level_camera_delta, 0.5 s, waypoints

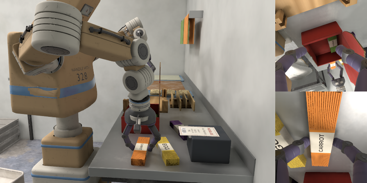R 12 320 670, 4 97 25, -99 0 15, 36, tips 0 -26 146, 0 27 147. L 29 169 1115, 6 89 -46, 94 -20 -28, 51, tips 0 34 146, 0 -33 146. Base. Camera 343, 0 21 98, 100 0 0

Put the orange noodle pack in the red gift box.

R495464500500500500483t500512497i500482495 L500500500500500500501t500500500i500500500 B500500500
